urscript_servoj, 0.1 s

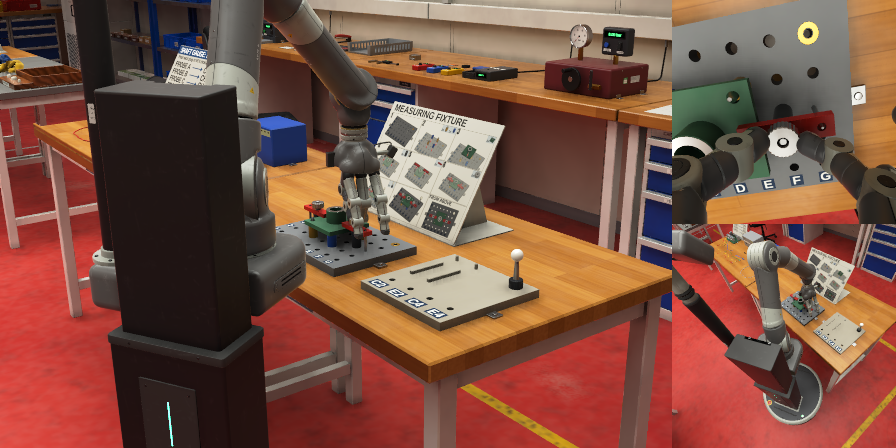R joints -26 21 -34 119 4 52 102, 513 -26 95, 0 0 -100, -70 -72 0, 21, tips 0 -24 175, 30 96 176, 0 20 177, -30 95 176. Torso joints 732. Base. Camera -1106 -778 674, 85 42 -32, 44 -90 -3
servoj([-0.4607, 0.3705, -0.5948, 2.0795, 0.0614, 0.9007, 1.7832])
rq_move(220)
set_thumb([0.000, -0.024, 0.175])
set_index([0.030, 0.096, 0.176])
set_middle([0.000, 0.020, 0.177])
set_ring([-0.030, 0.095, 0.176])
set_torso([0.732])
set_base([0.000, 0.000, 0.0000])

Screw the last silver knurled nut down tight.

servoj([-0.5081, 0.3808, -0.6525, 2.0800, 0.0900, 0.9094, 1.9877])
rq_move(245)
set_thumb([0.000, -0.001, 0.166])
set_index([0.030, 0.095, 0.176])
set_middle([0.000, -0.011, 0.162])
set_ring([-0.030, 0.095, 0.177])
set_base([0.000, 0.000, 0.0001])
